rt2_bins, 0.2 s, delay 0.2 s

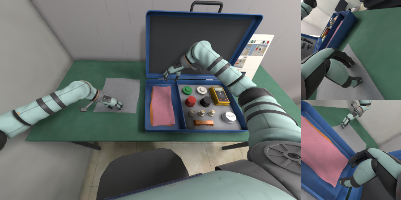R 533 -232 887, 0 0 -100, 20 98 0, 40, tips 13 13 105, 18 66 105, 3 66 105. L 459 114 793, 10 -4 -99, 23 97 -2, 36, tips 13 -15 104, 19 -64 105, 4 -64 105. Base. Head -12 49. Camera 151 -17 1324, 52 -13 -85, -20 -98 3

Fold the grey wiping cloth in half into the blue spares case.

0 128 128 128 128 128 128 127 128 128 128 128 128 128 128 128 128 111 130 128 129 132 128 138 128 128 128 128 128 128 128 128 128 128 128 128 128 128
